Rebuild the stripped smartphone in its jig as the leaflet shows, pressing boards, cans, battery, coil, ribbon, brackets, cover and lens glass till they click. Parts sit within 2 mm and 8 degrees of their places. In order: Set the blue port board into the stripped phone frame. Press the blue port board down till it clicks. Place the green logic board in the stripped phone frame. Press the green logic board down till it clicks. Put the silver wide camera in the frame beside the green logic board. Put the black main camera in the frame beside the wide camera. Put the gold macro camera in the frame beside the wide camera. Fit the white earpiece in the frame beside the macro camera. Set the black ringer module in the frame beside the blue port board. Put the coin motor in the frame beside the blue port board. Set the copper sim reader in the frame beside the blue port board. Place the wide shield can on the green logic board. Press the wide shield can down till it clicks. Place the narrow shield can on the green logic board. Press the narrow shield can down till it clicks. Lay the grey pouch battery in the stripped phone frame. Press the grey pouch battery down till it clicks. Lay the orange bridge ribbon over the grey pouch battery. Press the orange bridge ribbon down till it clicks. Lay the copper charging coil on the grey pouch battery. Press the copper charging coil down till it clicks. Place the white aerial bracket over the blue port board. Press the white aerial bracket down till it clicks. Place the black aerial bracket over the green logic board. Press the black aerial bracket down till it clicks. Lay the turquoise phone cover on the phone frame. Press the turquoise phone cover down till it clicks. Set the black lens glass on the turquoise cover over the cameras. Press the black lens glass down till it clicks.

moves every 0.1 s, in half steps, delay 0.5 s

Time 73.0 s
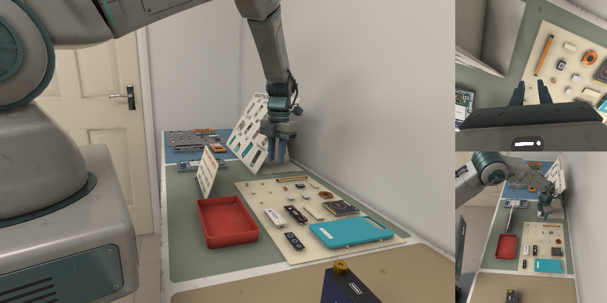C517 R544566426500600500555500416026e505454368

R502516499
R500508500
hold
hold
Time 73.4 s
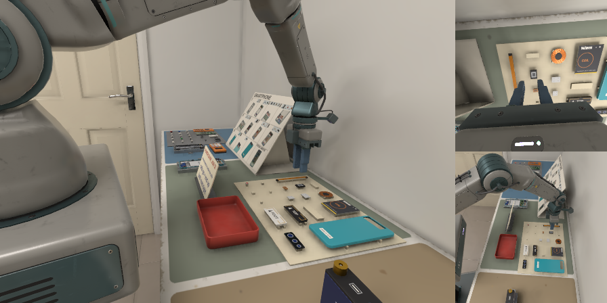C517 R556568417499600500526500403026e509457365

hold
hold
hold
hold
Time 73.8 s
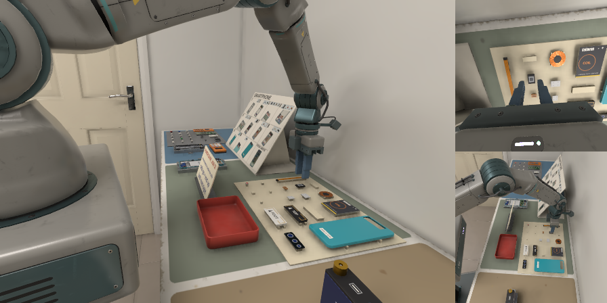C517 R557572416499600500525500403026e510460365

R501520498
R502538499
R502540499
R500526500
R500512500
R500508500
hold
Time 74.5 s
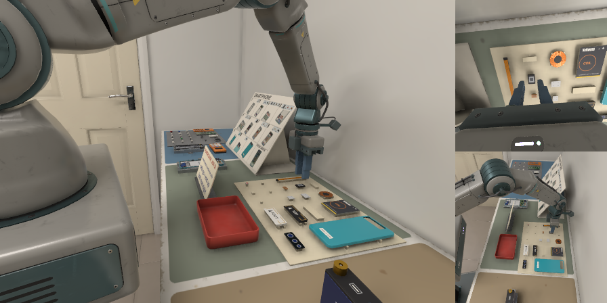C517 R557573416500600500525500403026e510460365

hold
R500498500500500500489
hold
hold
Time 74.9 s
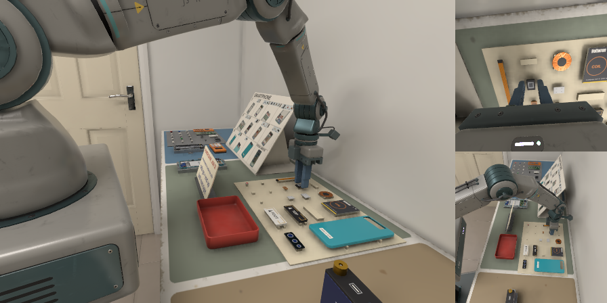C517 R557579416500600500525500403026e512465366

hold
hold
hold
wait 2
R496470501
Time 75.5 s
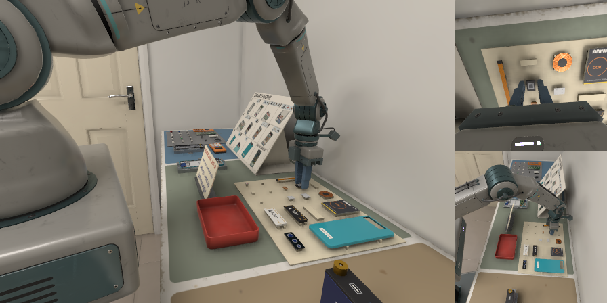C517 R557580416499600499525500403026e512465366

R490440508
R465426524
R438436539
R415454554
R405472559
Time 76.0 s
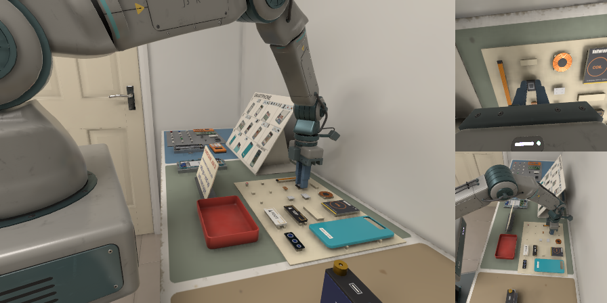C517 R557580416499600499525500403017e511464366

R402484563
R402486563
R400486562
R400484562502500501500e452486531
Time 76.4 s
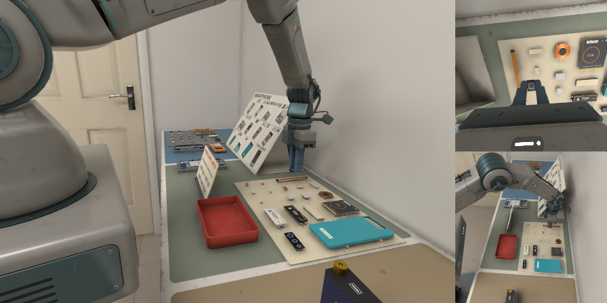C517 R548566422500600500525500403017e503452369

R402484563e455490529
R403484561
R401490560
R397496557
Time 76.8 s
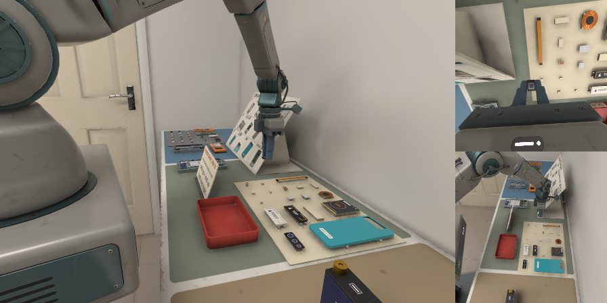C517 R530562433500600499525499403017e495449375

R395506550
R392514545
R392524539
R394532533
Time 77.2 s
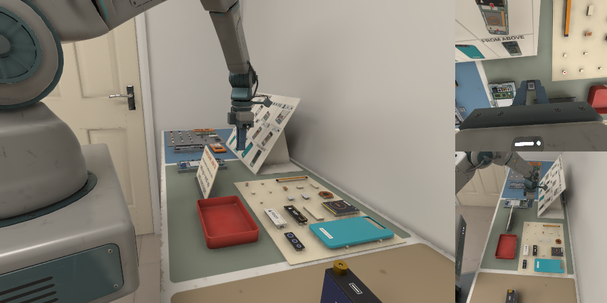C517 R507559448500600500525500403017e481446384

R395540528499498502500
R403542523
R427542516
R458538509
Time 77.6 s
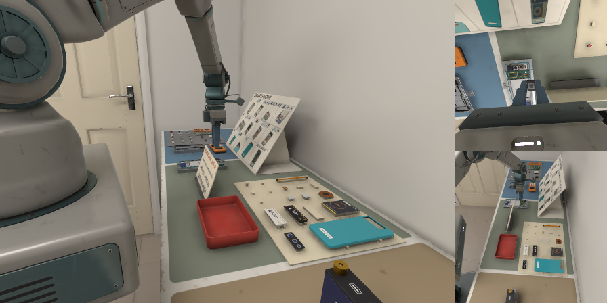C517 R485560459500600500525500403017e469449391

R482530504
R496520501
R500510500
hold
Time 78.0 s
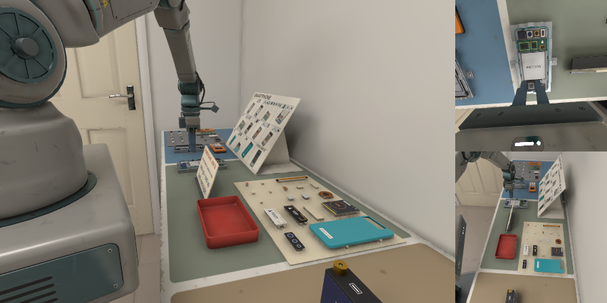C517 R466568464499600499526499403017e461453397

hold
hold
hold
hold
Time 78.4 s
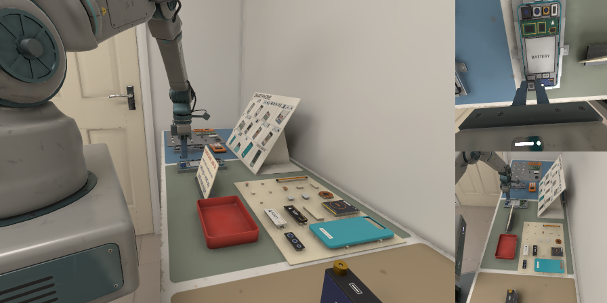C517 R460575465499600499526499403017e458458400

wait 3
R501506498
R502512499500502500500
R502514499
R502510501
R500508500
R500506500
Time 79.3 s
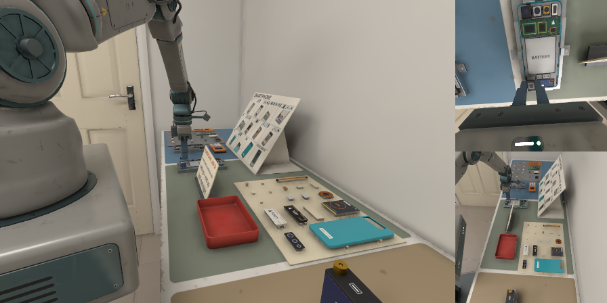C517 R460575465499600499526500403017e458458400

hold
hold
R500502500
hold
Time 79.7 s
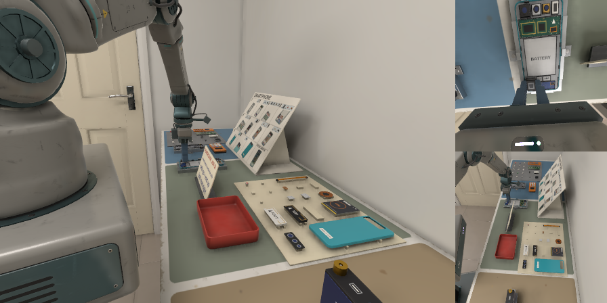C517 R461577465499600499525500403017e458459400

R501502498
R501504498
hold
hold
R500502500500500500503
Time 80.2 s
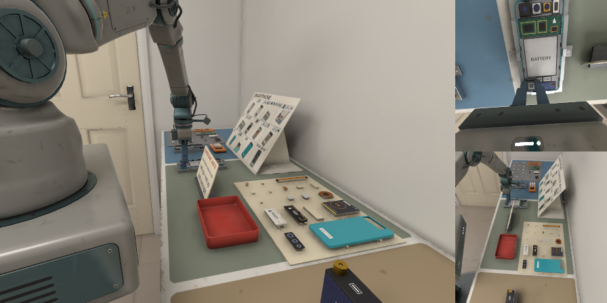C517 R461578465499600499525500403017e458460401

hold
R500498500
R500494500
R500490500
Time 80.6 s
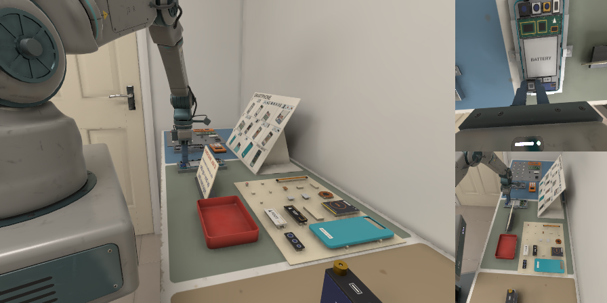C517 R461578465499600500525500403017e458460401

R500488500
R500490500
hold
hold
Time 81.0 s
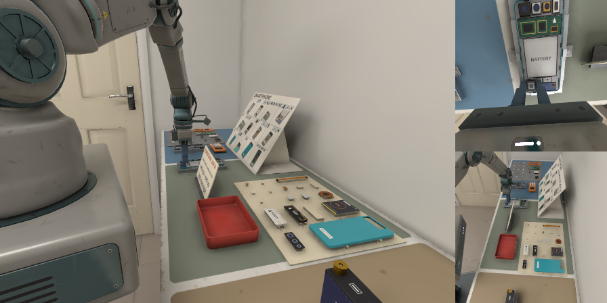C517 R461578465499600499525500403020e458460401

hold
R511474497
R525450492500496500500
R554450484500472500500
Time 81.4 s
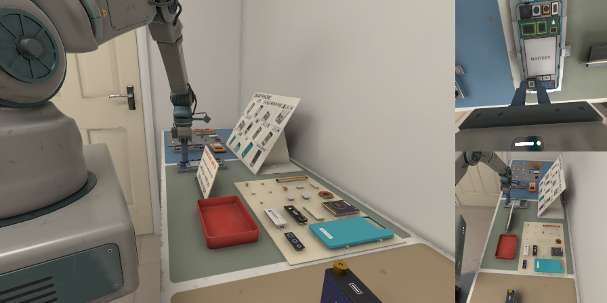C517 R461576465499600499525500403020e458459400

R580472474500446500497e569482469
R600482469501434498500e583488462
R607480463501432498500e582488458
R606480454500430500500
R603488443500428500500
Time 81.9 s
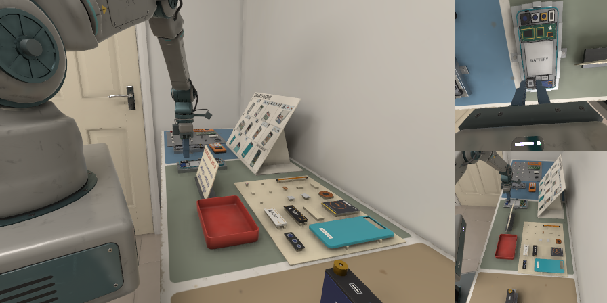C517 R464570464499600500528500404020e462453397

R594496430500428500500
R582498419500428500500
R570504409500428500500
R562510401500430500500
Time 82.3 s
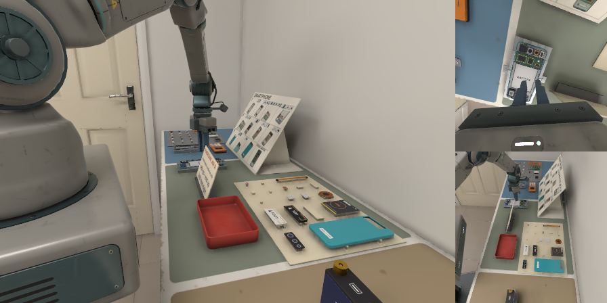C517 R482566458500600500564500423017e475451391

R556512399498432499500
R551512404498438499500
R535520433500456500500
R521526462500476500500
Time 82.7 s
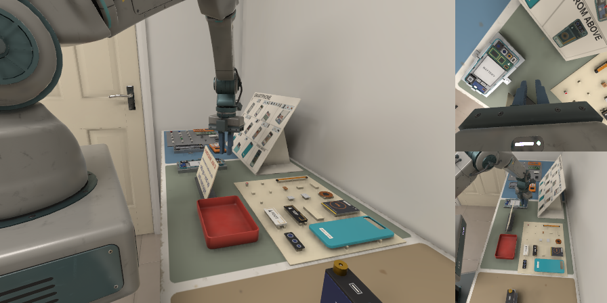C517 R503564442499600500596501472017e494447375

R506524487
R501518496
R500508500
hold
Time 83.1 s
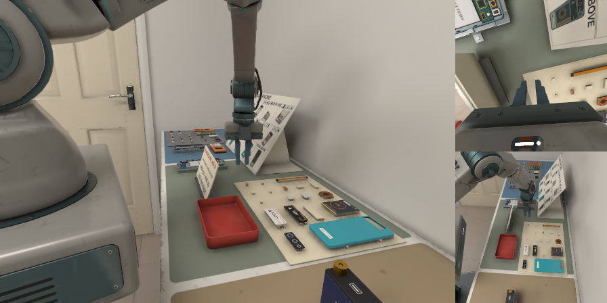C517 R514567421499600500598501518017e503445362

hold
R500500500
hold
hold
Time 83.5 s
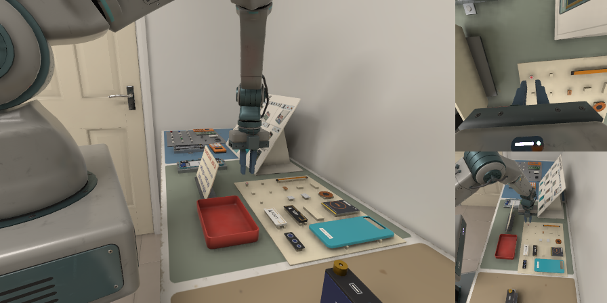C517 R516572419499600500597501525017e505447362

hold
R500520500
R501540498
R501542498
R502526501
R500514500
R500508500
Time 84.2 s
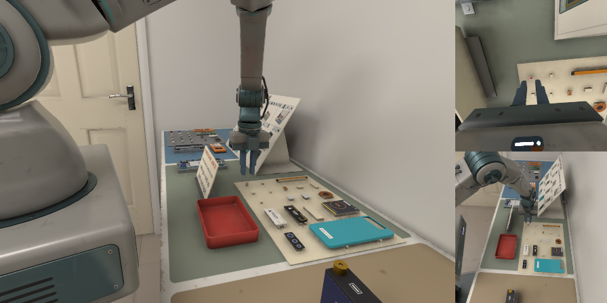C517 R516572419499600500597501525017e505448362

R500504500
hold
R500500500498500499492
hold
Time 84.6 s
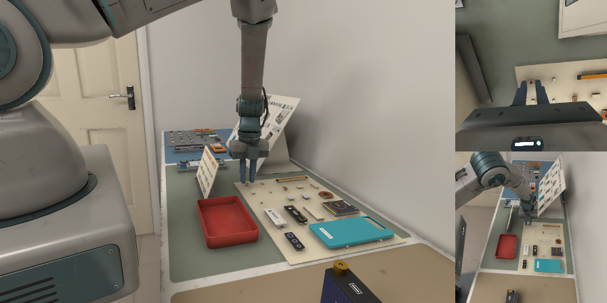C517 R516579419499600500597501525017e506452365

hold
R500500500500500500497
hold
hold
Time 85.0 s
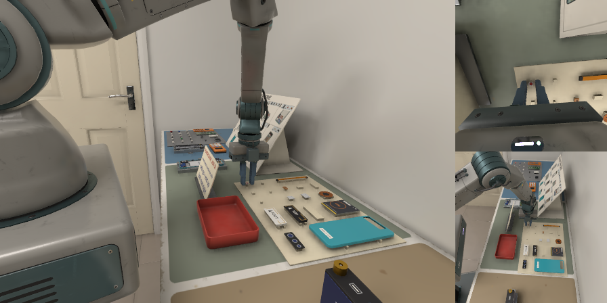C517 R516580419499600500597501524017e506452365

hold
hold
R497472503e502484486
R491446512e495470482
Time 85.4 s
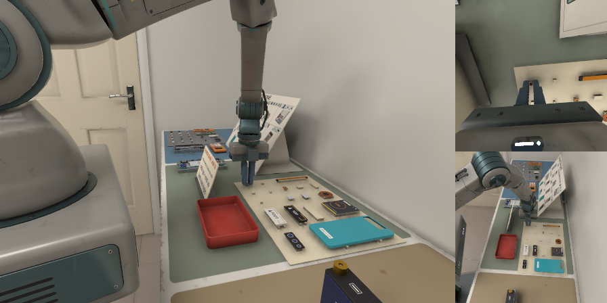C517 R516580419499600499597501524008e506453366

R473444540e478474504
R452462572
R440474592500498500500
R438480593
R439482589502500499500
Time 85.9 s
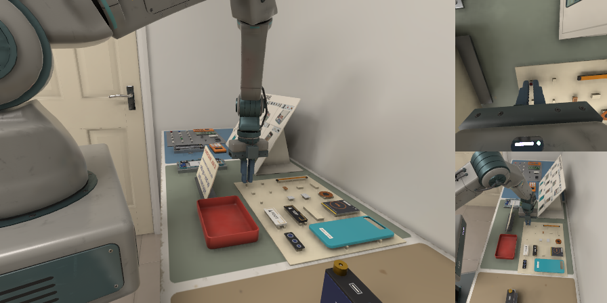C517 R516576419499600499597501525008e506452365

R436484590
R429486586
R423490579
R412502559
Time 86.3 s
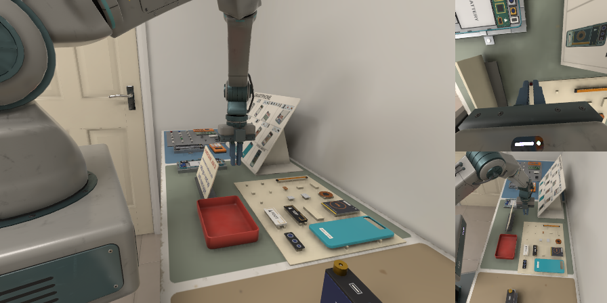C517 R504568437499600499597501525008e498450373

R400512539
R395520519499500502500
R401524506e462508527
R430532500
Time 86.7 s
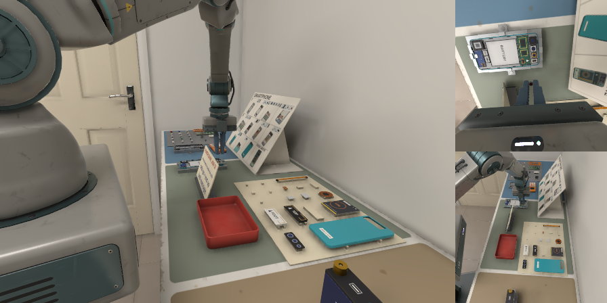C517 R490565455500600500597500525008e488454384

R463534500
R485528500
R496518499
R500508500
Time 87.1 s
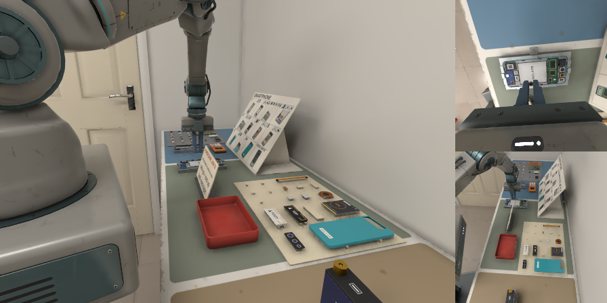C517 R469569460499600499597501525008e478457392

hold
hold
hold
hold
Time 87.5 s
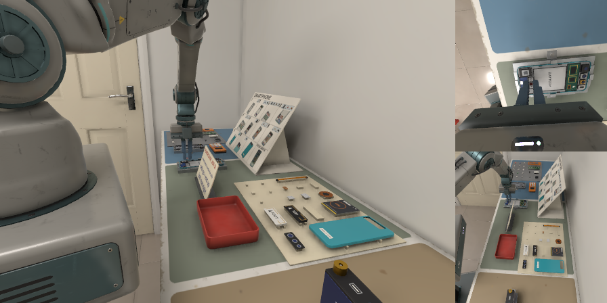C517 R463575460499600499597501525008e476460394

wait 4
R500506500
R500512500
R498512499
R498510499
R500506500
R502504499
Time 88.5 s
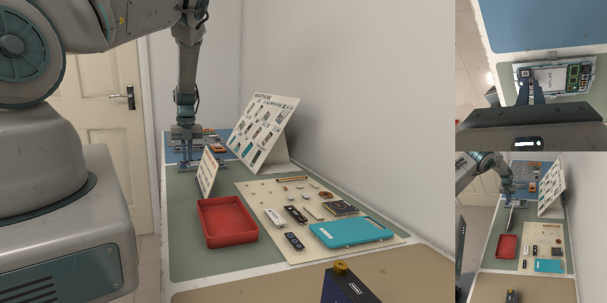C517 R464575460499600499597501525008e476460395

R501502498
R500502500
R500502500
R500502500
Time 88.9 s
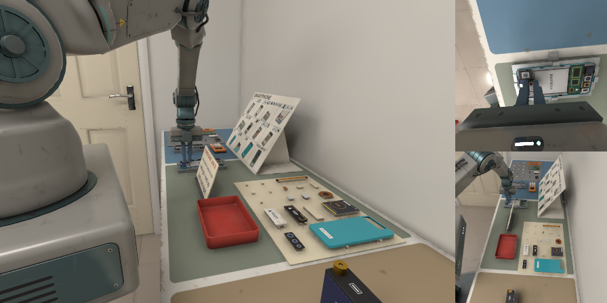C517 R463578460499600499597501525008e476462395

R500502500
R500502500
hold
hold
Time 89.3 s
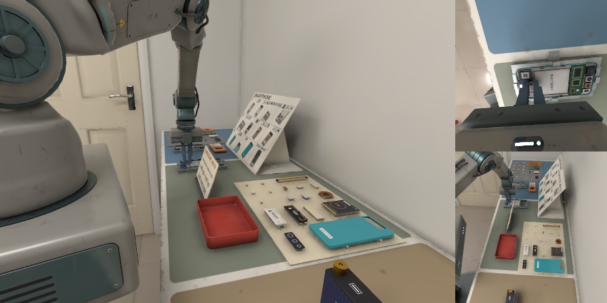C517 R463578461499600499597501525008e476462395

R500502500500500500504
hold
hold
hold
R500500500
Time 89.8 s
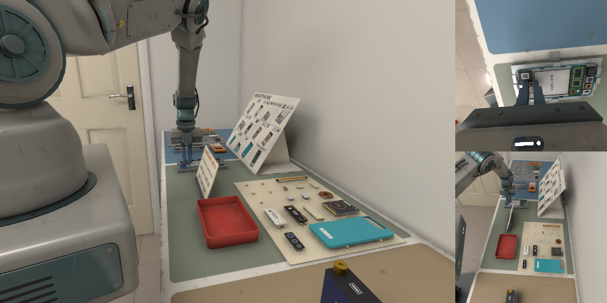C517 R463578460499600499597501525008e476462396

R500496500
R500490500
R500488500
R501492498
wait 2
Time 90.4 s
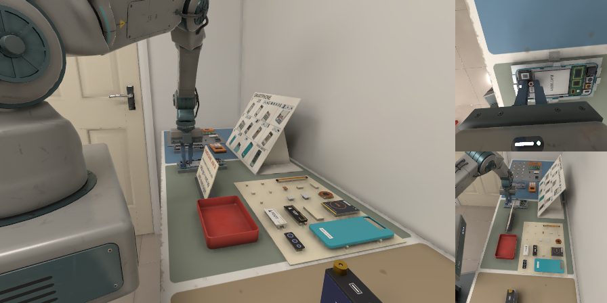C517 R463578460499600499597501525012e476462396

hold
R499500502500500500488
hold
hold
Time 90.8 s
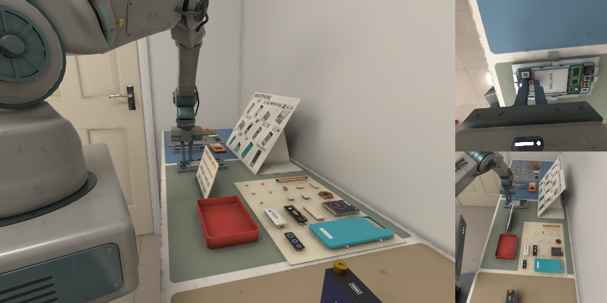C517 R463577460499600499597501525012e476461395

R500502500
R500506500
R500508500
R500508500
R500506500
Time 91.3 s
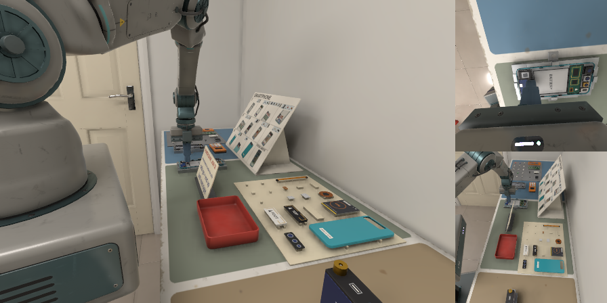C517 R463577461499600499597501525000e476461395

hold
hold
R500498500
R500494500500500500513
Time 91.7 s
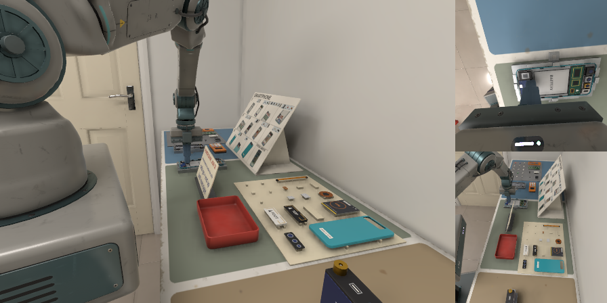C517 R463578461499600499597501525000e476462395

R501490498
hold
R501496498
hold
hold
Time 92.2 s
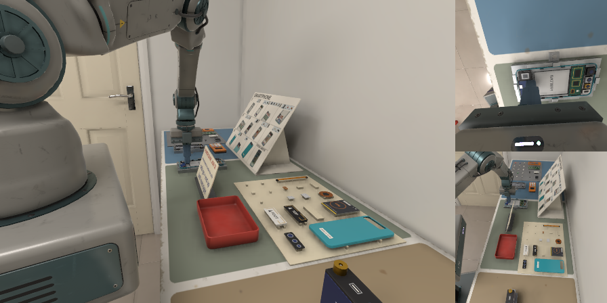C517 R463578461499600499597501525001e476462395

hold
hold
hold
hold
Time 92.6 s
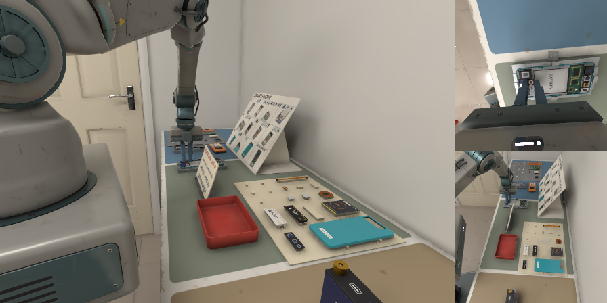C517 R463577460499600499597501525013e476461395

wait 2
R509474498
R524452494
R558452487
R589470478500500500505
R608480475
R609482473
R607482471501500498500
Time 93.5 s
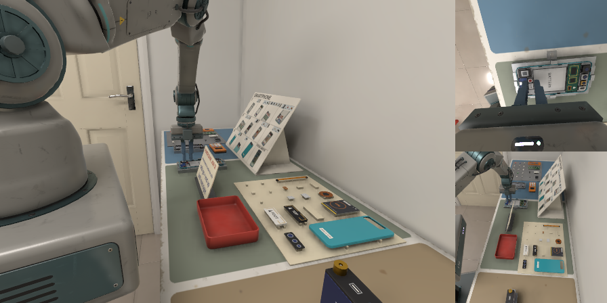C517 R465573460500600499597501525013e476460394

R604484466
R602488459
R600492452e552500452
R598496446
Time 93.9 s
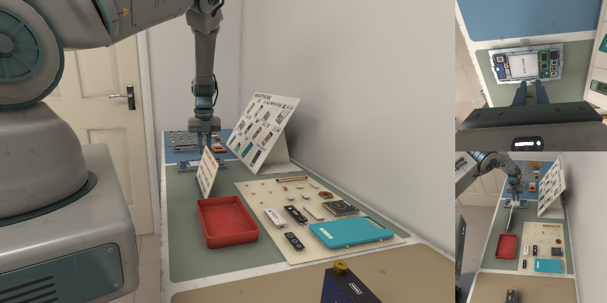C517 R486566455499600499597501525018e487455385

R593500438
R587504430
R581508424
R578510420
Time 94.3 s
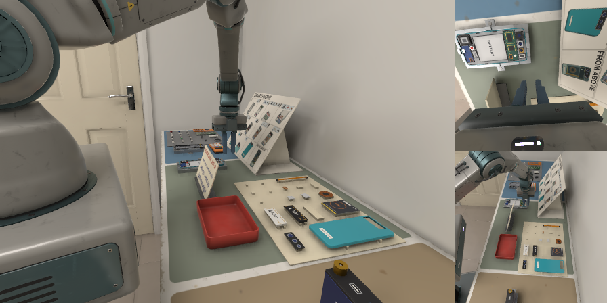C517 R507564447500600500597500525018e497454376

R574512418
R571512420
R566512425498500501500
R548520445
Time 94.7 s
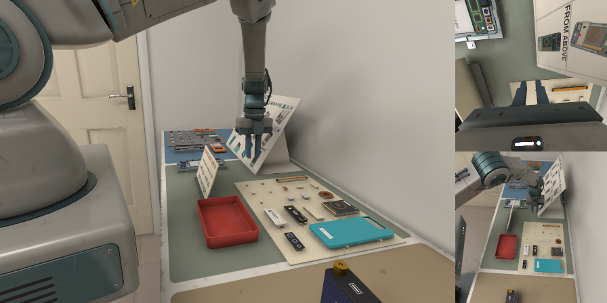C517 R526565433500600500597500525018e506453365

R527528468
R509524488
R503516497
hold
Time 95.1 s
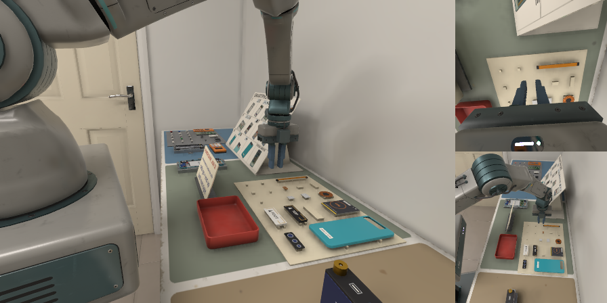C517 R539567418500600500597500525018e511452357

hold
hold
hold
hold
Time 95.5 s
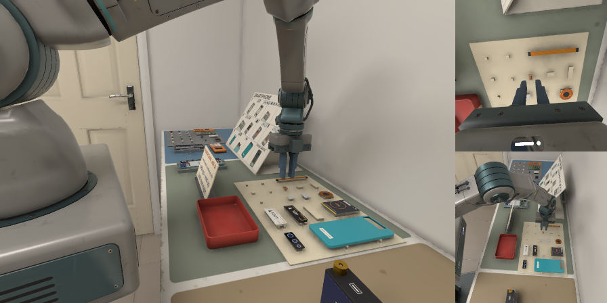C517 R544571412499600499597501525018e515455352

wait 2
R499520502
R498538501502500501500
R498540501
R500526500e508520502
R500514500e506514500
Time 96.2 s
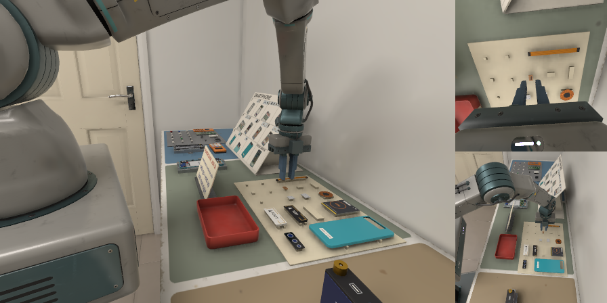C517 R544572412499600499597501525018e515456353

R500508500
hold
hold
R500500500500500500491
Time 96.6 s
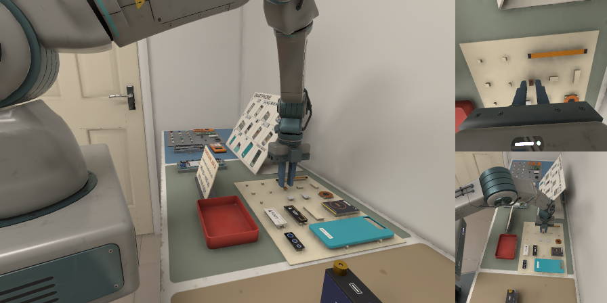C517 R544579412499600500597501525018e517460354

hold
hold
hold
hold
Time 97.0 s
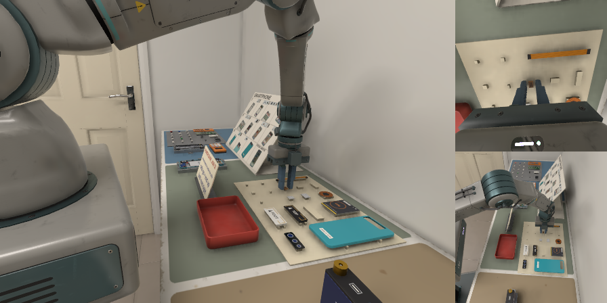C517 R544580412499600500597501525018e517461354

hold
R495472503
R487446511
R463444536
R437462557
R420476574
R418482575
